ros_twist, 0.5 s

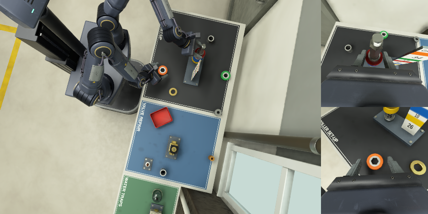R 380 38 45, 44 55 -71, 78 -63 0, 78. L 566 149 168, 71 5 -71, 6 -100 0, 50. Base. Camera 451 -285 1252, -2 9 -100, 97 23 0

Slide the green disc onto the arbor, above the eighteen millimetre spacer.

right_twist: {linear: {x: 0.000, y: 0.000, z: 0.000}, angular: {x: 0.00, y: 0.00, z: 0.00}}
right_gripper: {position: 0.078}
left_twist: {linear: {x: -0.046, y: 0.004, z: 0.173}, angular: {x: 0.00, y: 0.00, z: -0.07}}
left_gripper: {position: 0.078}
cmd_vel: {linear: {x: 0.000, y: 0.000}, angular: {z: 0.000}}
